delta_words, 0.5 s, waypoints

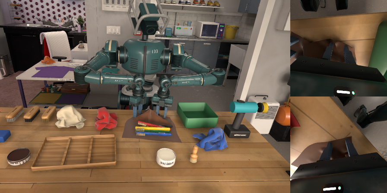R -12 591 1015, 0 100 0, 52 0 85, 43. L 128 589 1012, 0 100 1, 97 0 -24, 34. Base. Camera 604, 2 43 90, 100 -6 0

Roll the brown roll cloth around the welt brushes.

R down 4 tipaway 0 close 3 L right 0 B500500500
